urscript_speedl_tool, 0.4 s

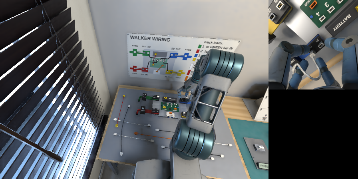R 368 685 540, 0 100 0, 14 0 99, 25, tips 0 -24 158, 48 0 158, 0 20 158, -30 0 157. Base. Camera 804, 0 75 66, 100 0 0

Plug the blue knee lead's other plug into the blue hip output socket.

speedl(in_tool([-0.001, 0.000, -0.135, 0.00, 0.00, 0.00]), a=5)
rq_move(216)
set_thumb([0.000, 0.000, 0.000])
set_index([0.000, 0.000, 0.000])
set_middle([0.000, 0.000, 0.000])
set_ring([0.000, 0.000, 0.000])
set_base([0.000, 0.000, 0.000])
